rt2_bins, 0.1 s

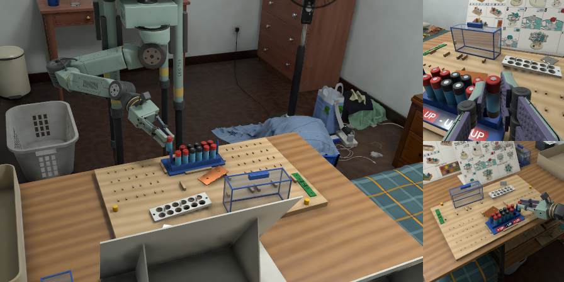R 683 -69 119, 87 39 -30, 40 -91 -2, 17. Base. Camera 1818 -359 833, -79 31 -53, 34 94 4

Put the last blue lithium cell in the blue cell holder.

0 130 132 124 129 122 129 229 128 128 128
